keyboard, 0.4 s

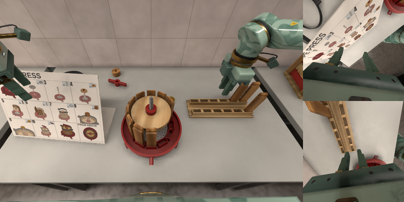R 277 377 353, 0 100 -1, 1 -1 -100, 24. L -378 295 278, 1 100 0, 53 -1 -85, 61. Base. Head -1 52. Camera 1433, 0 79 62, 100 0 0

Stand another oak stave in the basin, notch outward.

R> d94 f8 w55
